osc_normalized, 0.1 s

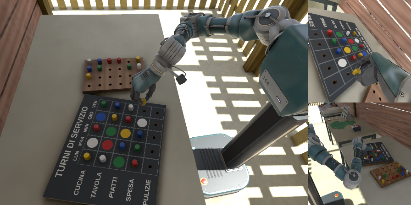R 493 -116 95, 0 0 -100, 96 27 0, 12, tips 15 34 124, 24 62 125, 6 59 125, -11 42 56, -22 42 51. Base. Camera 574 315 715, -16 -55 -82, -98 18 7

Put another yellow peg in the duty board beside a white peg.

[-0.003, 0.010, -0.037, 0.007, 0.001, 0.006, 1.00, 0.000, 0.000, 0.000, 0.000, 0.000, 0.000, 0.000, 0.000, 0.000, 0.000, 0.000, 0.000, 0.000, 0.000, 0.000, 0.000, 0.000, 0.000]
